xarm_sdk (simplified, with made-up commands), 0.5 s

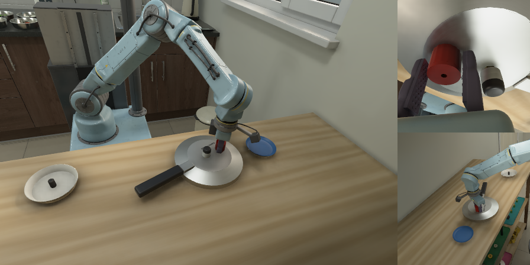R 455 373 52, 0 -1 -100, 85 -52 1, 41. Camera 880 90 509, -70 34 -63, 35 93 10
arm.set_servo_cartesian([454.9, 373.2, 51.9, 179.6, 0.7, 58.7])
arm.set_gripper_position(481)

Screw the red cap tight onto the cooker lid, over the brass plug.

arm.set_servo_cartesian([454.1, 394.9, 52.2, 180.1, 0.4, 123.9])
arm.set_gripper_position(474)
